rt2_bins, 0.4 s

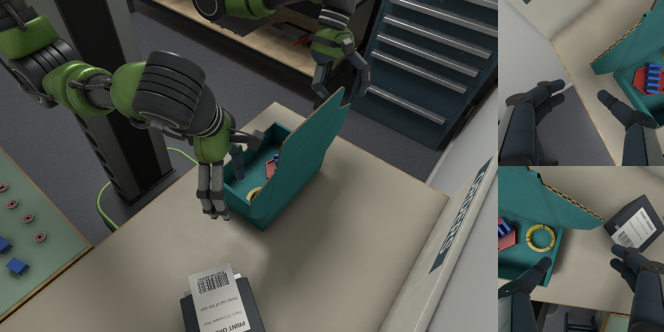R 564 -134 977, 33 -7 -94, 37 -91 20, 88, tips 0 -53 146, 12 52 147, -12 51 146. L 592 221 995, 55 -4 -83, -54 -78 -32, 48, tips 0 33 145, 12 -32 147, -12 -32 146. Base. Camera 787 -359 1447, -39 48 -78, 76 65 2

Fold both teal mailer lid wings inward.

0 145 107 138 127 93 169 77 128 128 128 128 128 128 128 128 128 128 128 128 128 128 128 159 128 128 128 128 128 128 128 128 128 128 128 128
